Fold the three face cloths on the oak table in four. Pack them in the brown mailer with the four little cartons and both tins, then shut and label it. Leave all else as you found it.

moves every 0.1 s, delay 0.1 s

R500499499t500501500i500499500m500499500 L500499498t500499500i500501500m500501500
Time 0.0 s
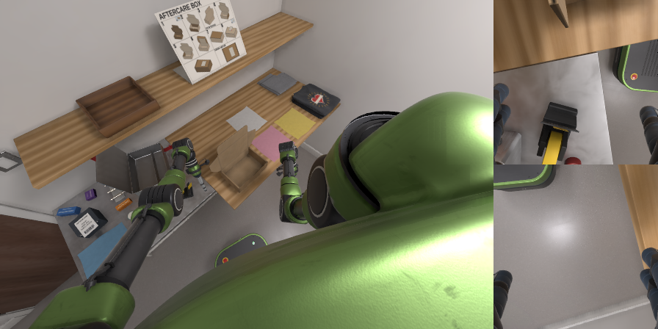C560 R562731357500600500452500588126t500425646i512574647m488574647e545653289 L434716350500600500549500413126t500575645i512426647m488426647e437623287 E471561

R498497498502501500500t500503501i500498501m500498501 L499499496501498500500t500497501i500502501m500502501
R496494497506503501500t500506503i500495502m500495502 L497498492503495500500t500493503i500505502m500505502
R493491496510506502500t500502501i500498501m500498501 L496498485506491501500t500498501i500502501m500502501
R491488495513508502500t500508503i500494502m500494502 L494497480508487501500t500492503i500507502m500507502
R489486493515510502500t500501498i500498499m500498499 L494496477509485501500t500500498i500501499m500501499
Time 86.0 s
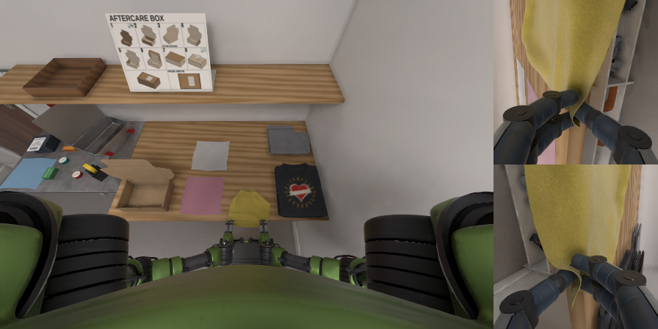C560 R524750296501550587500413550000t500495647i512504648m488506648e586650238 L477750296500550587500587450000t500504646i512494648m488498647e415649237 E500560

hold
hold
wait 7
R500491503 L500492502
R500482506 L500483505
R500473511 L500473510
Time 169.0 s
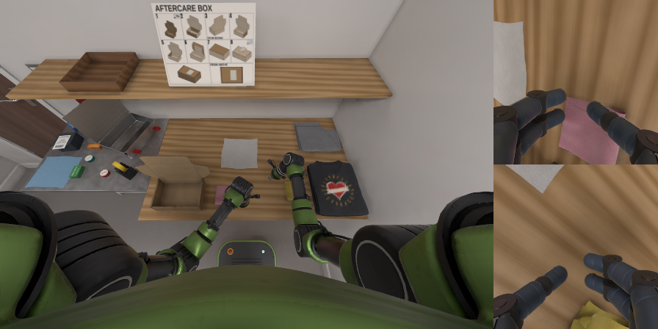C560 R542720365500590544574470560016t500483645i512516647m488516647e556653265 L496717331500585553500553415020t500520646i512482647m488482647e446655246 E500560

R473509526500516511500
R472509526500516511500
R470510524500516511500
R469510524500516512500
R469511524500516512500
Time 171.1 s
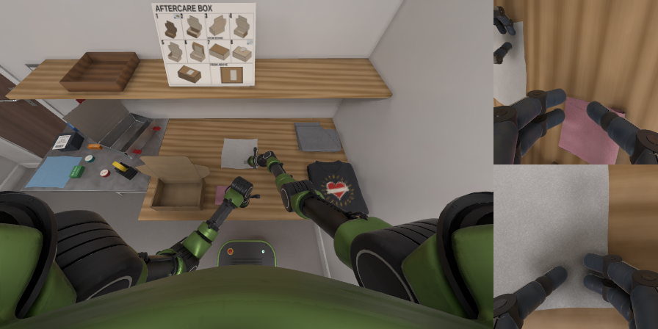C560 R510737392491588547600506507015t500483645i512516647m488515646e546638299 L496717331500585553500553415020t500520646i512482647m488482647e446655246 E500560

R506501494
R513501489
R522501483m500504502
R528501479m500505502
R533501475
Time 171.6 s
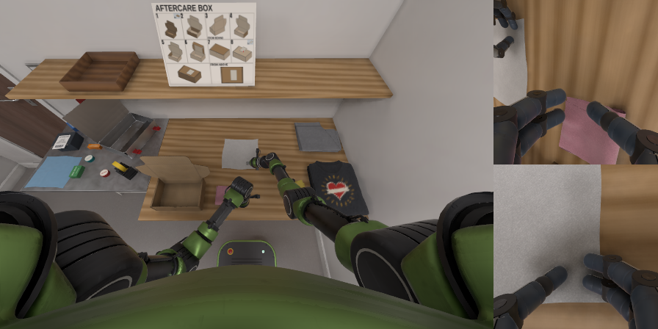C560 R517737388491588547600507507015t500483645i512516647m488514646e550643290 L496717330500585553500553415020t500520646i512482647m488482647e446655246 E500560

R536501474m500506502
R538501473
R538501472m500507502
R538501472
R537502471m500506502
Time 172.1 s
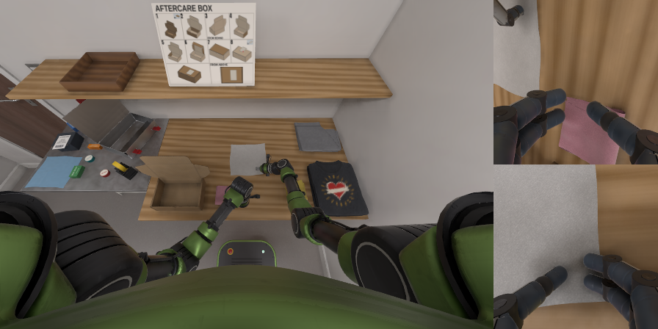C560 R532737377491588547600507507016t500483645i512516647m488515646e556650275 L496717331500585553500553415020t500520646i512482647m488482647e446655246 E500560

R533502471
R528502471m500506503
R524502471
R520502471499500500500
R515502471
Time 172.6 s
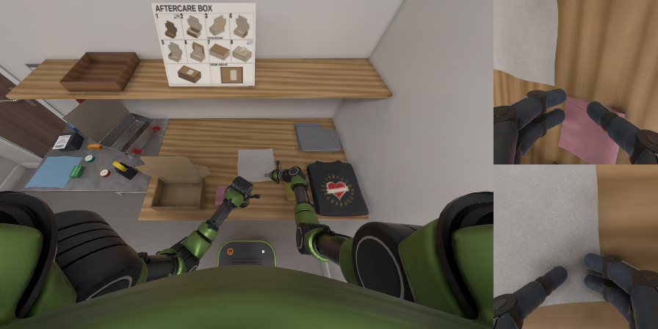C560 R543737367491588547600507507016t500483645i512516647m488515647e558653265 L496717331500585553500553415020t500520646i512482647m488482647e446655246 E500560

R509502472
R505502473
R502503477m500506502
R501503483
hold
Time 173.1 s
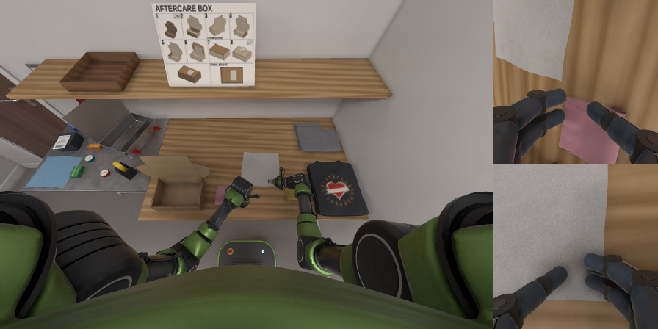C560 R546737358491588547600507507016t500483645i512516647m488517647e557654255 L496717331500585553500553415020t500520646i512482647m488482647e446655246 E500560

Rm500505501
hold
hold
R498492496m500504501 L498500501499500500500
R496482496499499500500 L497501503
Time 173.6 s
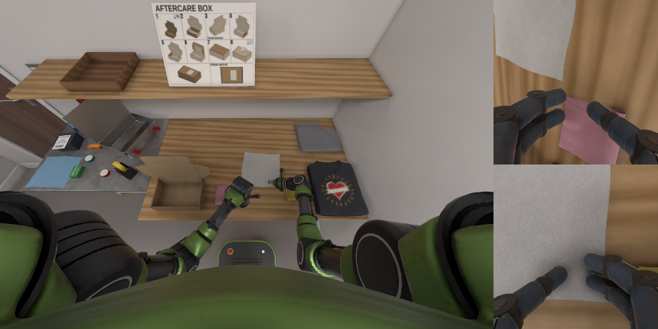C560 R547737356491588547600507507017t500483645i512516647m488517647e557655253 L496717331500585553500553415020t500520646i512482647m488482647e446655246 E500560

R493480498499493497500m500501501 L494502506497500500500
R492485499499488495500m500497499 L493503507496500500500t500499500i500501500
R491491499498483493500m500496499 L491504509496500500500
R491494500498482492500 L492504509496500500500
R491495499498481492500 L492504509496500500500
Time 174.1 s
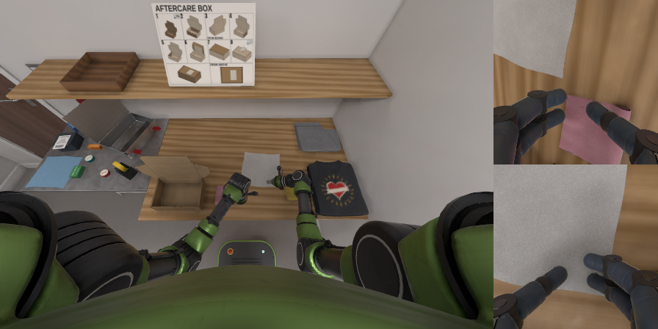C560 R543731356489590543597500524017t500483645i512516647m488517647e557655254 L493719334500588548500548412019t500519646i512483647m488482647e448655250 E500560

R491495499498481492500 L492504508496500500500
R491496498498481492500 L491504508496500500500
R491496497498481492500 L492503509496500500500
R490496497498482493500 L491504509495500500500
R490496497498482493500 L492504509495500500500
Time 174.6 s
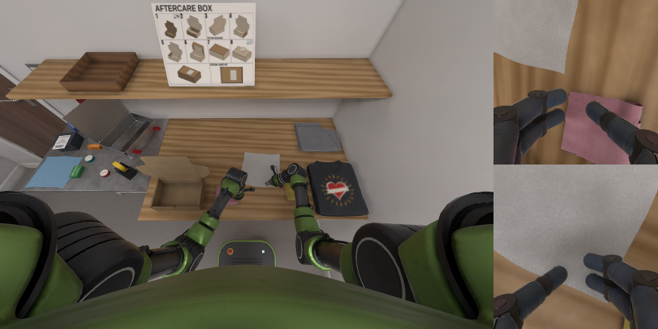C560 R539729355489592538587491548016t500483645i512516647m488517647e557654258 L490721338500590543500543410019t500519646i512483647m488482647e449655253 E500560

R491497498498482492500 L491504509496500500500
R491497498498481492500 L492504509496500500500t500499500m500501500
R492498496498481492500 L492503509496500500500
R491497496498481492500 L492503508496500500500
R492498496498482492500 L492504508496500500500
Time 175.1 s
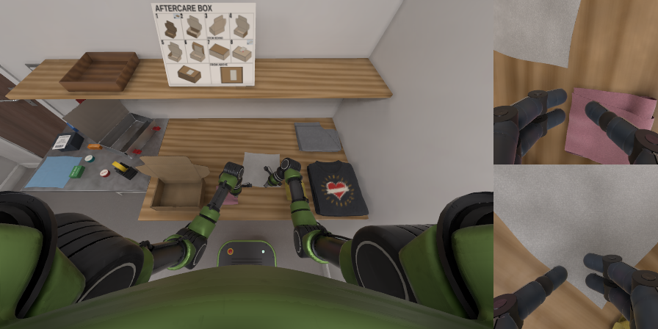C560 R536728354490594532569483571016t500483645i512516647m488517647e556653263 L486723342500593537500537407018t500518646i512483647m488483647e451654259 E500560

R491498496497482492500 L492504509496500500500i500501500
R492498496497482492500 L492504509496500500500
R492498495498481492500 L491503509495500501500
R492498495498481492500 L491504508495500501500
R492498495498481493500 L492503509496500500500
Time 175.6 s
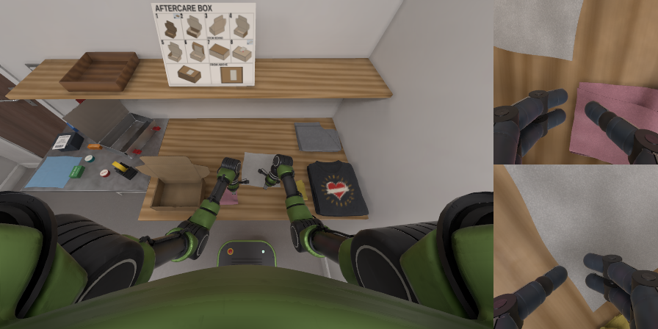C560 R532728352493596527544479587016t500483645i512516647m488517647e554652268 L483725346500595530500530405017t500518646i512484647m488483647e453653265 E500560

R492498495498482493500 L492504508496500500500
R492499494498482492500 L492503509496500500500t500499500
R492499493498481492500 L492504509496500500500
R493499494498482492500 L492503509496500500500
R494499495498485494500 L493503507496500500500
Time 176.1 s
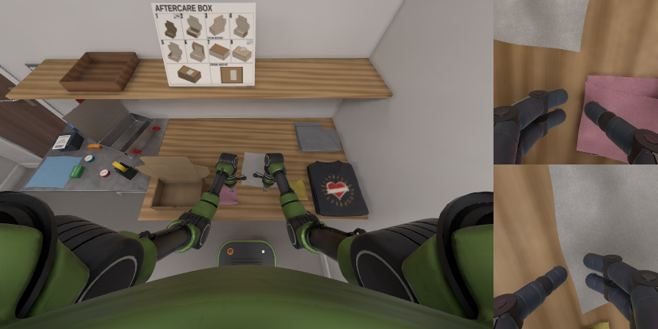C560 R529728350497597522515478596016t500483645i512516647m488517647e551651271 L479727350500597524500524403017t500517646i512484647m488483647e454651272 E500560

R496499495499488495500 L494502505
R498500497499493497500
hold
hold
R500499499
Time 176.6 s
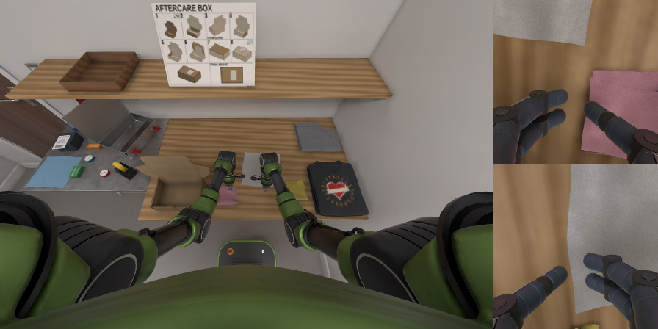C560 R528728349500598520501480598016t500483645i512516647m488517647e549651272 L478728352500598521500521402016t500517646i512484647m488483647e454650276 E500560

hold
B500499500
B500491500
B500476500
B501463501
B501456501
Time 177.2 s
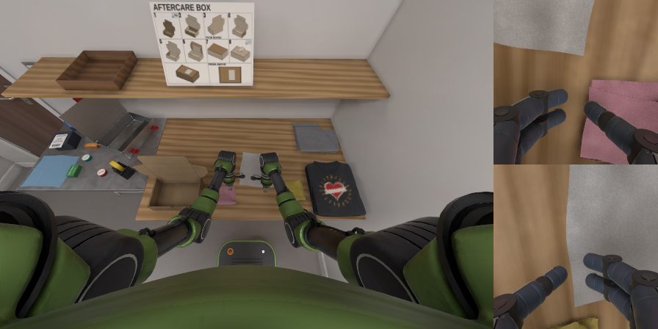C560 R530727349501598521501479598016t500483645i512516647m488517647e553651273 L480728352501598521500521402016t500517646i512484647m488483647e458649276 E500560

B501459500
B501469500
B500486500
hold
hold
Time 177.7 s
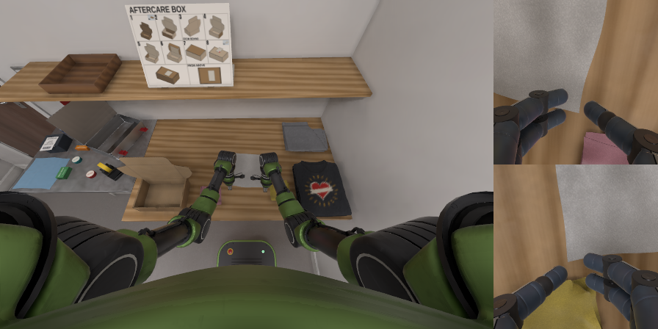C560 R525728348499598520501480598016t500483645i512516647m488517647e545651272 L475728352500598521500521402016t500517646i512484647m488483647e451650275 E500560

hold
hold
hold
hold
hold
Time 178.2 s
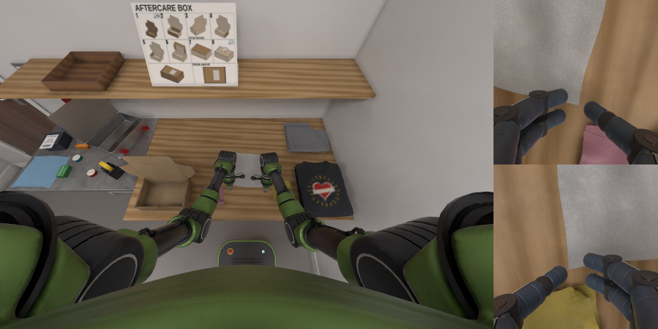C560 R527728349500598520501480598016t500483645i512516647m488517647e548651272 L477728352500598521500521402016t500517646i512484647m488483647e454649276 E500560

hold
hold
hold
hold
hold
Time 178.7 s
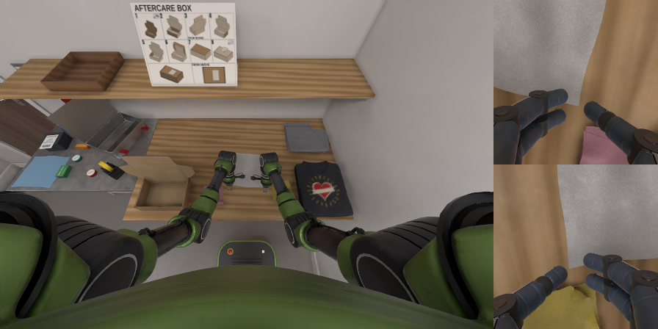C560 R528728349500598521501479598016t500483645i512516647m488517647e550651272 L478728352500598521500521402016t500517646i512484647m488483647e455650276 E500560

R500502500497503501500t500499500i500501500m500501500 L501501501497497500500t500502500i500499500m500499500
R498504502494505501500t500496500i500503500m500503500 L501504502494495499500t500504500i500497500m500497500
R496507504491509501500 L501507505490491499500
R495510504488511501500t500496500i500504500m500503500 L501510506488489498500i500497500
R495511505487512502500t500497500i500504500m500503500 L501511507486488498500t500503500i500496500m500497500
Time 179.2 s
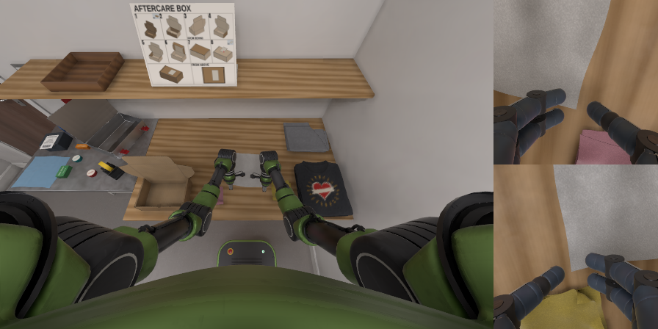C560 R527730350500599513508487599022t500480645i512519647m488519647e548649277 L478730353500599513507513401022t500520646i512481647m488481647e455648281 E500560

R496510504486512502500t500497500i500504500m500504500 L502510506486488498500t500503500m500497500
R497508503488510502500 L502508504488489499500t500503500i500497500
R498507502491508501500t500497500i500503500m500504500 L501506502491491499500t500503500i500497500m500497500
R498508499495505501500t500497500 L501507499t500503500i500497500m500497500
R499510497 L500510498
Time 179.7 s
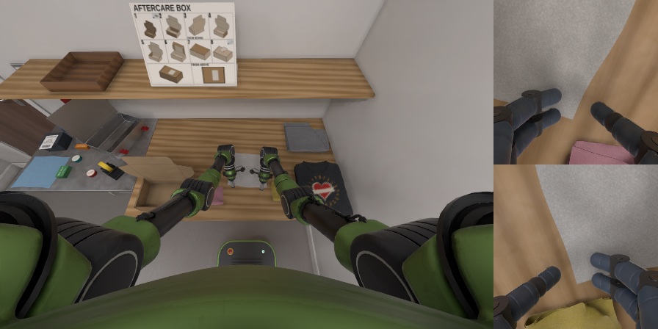C560 R525735350499600495524506597032t500475645i512524647m488524647e546640295 L479735354501600495524495403031t500525646i512476647m488477647e458636301 E500560

R499511497 L500511497
R500510497 L500509497
L500505498500500500500
Lm500499500
Ri500501500 Lm500498500
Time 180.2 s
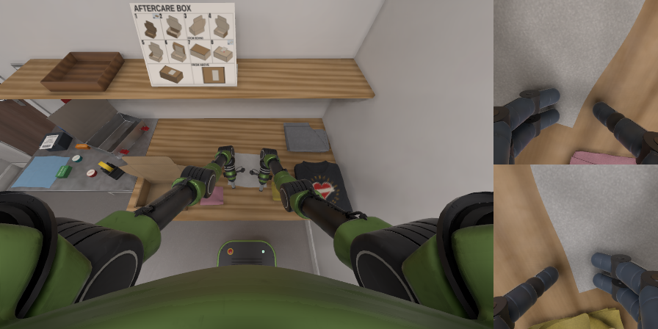C560 R525738351498600495525506597033t500474645i512524647m488524647e545638298 L479738355501600495524495403032t500526646i512476646m488477646e459630308 E500560

hold
Ri500502500m500501500 Li500498501m500497501
R500501497t500499500i500503500m500502500 L500501495t500502499i500496501m500495501
R500502491i500504500m500503500 L500501489m500494501
R500502484t500498500i500504500m500503500 L500501481t500501500i500495502
R500502477t500497500i500506500m500504501 L500501472t500502500i500493501m500492501
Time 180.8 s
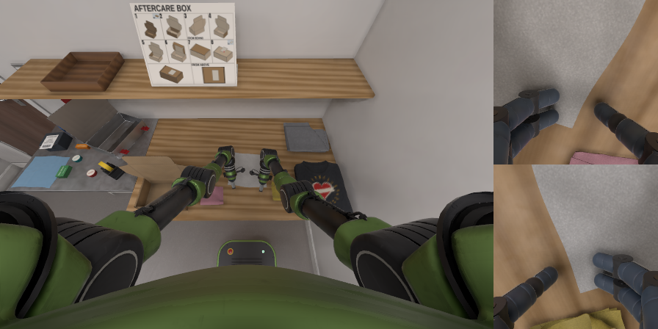C560 R525738349498600495525505597037t500473645i512527646m488527646e546640295 L479738354501600495524495403037t500528645i512473646m488473646e459634304 E500560

R500501471m500504501 L500502465t500503500i500494501m500493501
R500501467500500500500t500497500i500506500m500505501 L500502463t500504500i500494501m500493501
R501502466t500497500i500504500m500505501 L500502462i500495501m500494501
R501502466t500496500i500502500m500505500 L500502462499500500500t500503500i500496500m500495501
R501502465m500504500 L500502461t500504500i500497500m500496500
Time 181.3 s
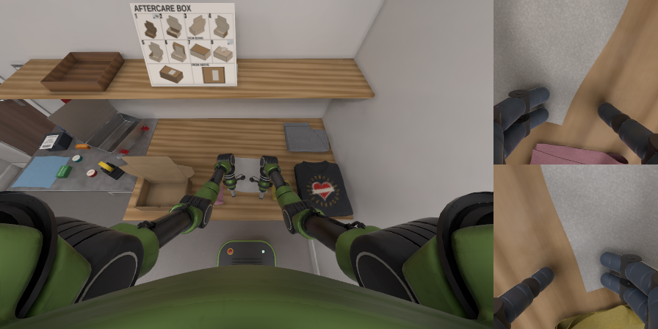C560 R525738338498600496525504597047t500469646i512533646m488533646e548647283 L479738342501600496524496403049t500531645i512465647m488465647e456645287 E500560

R500502464t500496500i500501500m500504500 L500502460499500500500t500504500i500497500m500497500
R500501463500500500500i500502500m500503501 L500502459t500504500i500497500m500497500
R500501462t500496500i500503500m500504501 L500502459499500500500t500504500
R501502462m500502501 L500502458t500504500i500498499m500498500
R501502462t500496500i500504501m500503501 L501502458500500500500t500504500m500498500
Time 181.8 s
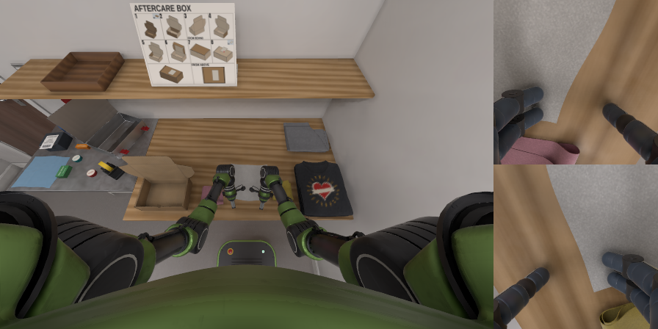C560 R525738322499600497524503597057t500463645i512535646m488541646e551653263 L480738324501600497524496403061t500537645i512459647m488459646e452653265 E500560

R501502461499500500500m500501501 L500502458t500504500i500498500m500498501
R500502460t500495500i500505500m500502500 L500502458t500504500i500499500m500498501
R500502460499500500500t500499500i500501500 L500502457t500499500i500502500m500500501
R501504467503500499500m500496500 L500503464503500501500t500499500i500504500m500504500
R501506476509500498500t500503500i500497500 L500506474509500503500t500497500i500505500m500507500
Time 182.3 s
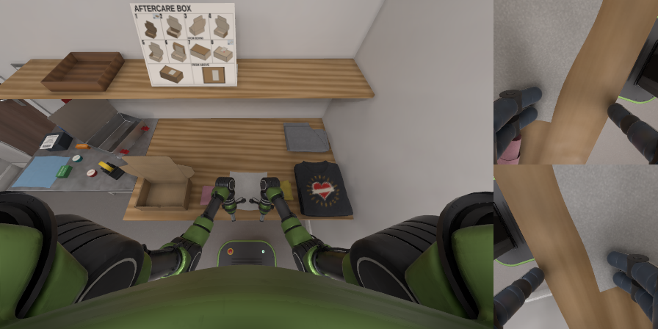C560 R524738308499600498524502597066t500460645i512540647m488545646e555655251 L480738309501600498524498403067t500540645i512459646m488453647e448655252 E500560

R501507484514500497500t500504500i500496500m500495500 L499507484513500504500t500496500i500505500m500511500
R501508488516501496500t500505500i500495500m500493500 L498507488515500504500t500495499m500503500
R502507490516501496500t500505500i500495500m500489500 L498507489516500504500t500499500i500501500
R502507490516500496500t500505500m500494500 L498507490517500504500t500495500i500505500m500507500
R502506491517500495500t500505500i500495500m500494500 L498506490517500504500i500505501m500512501
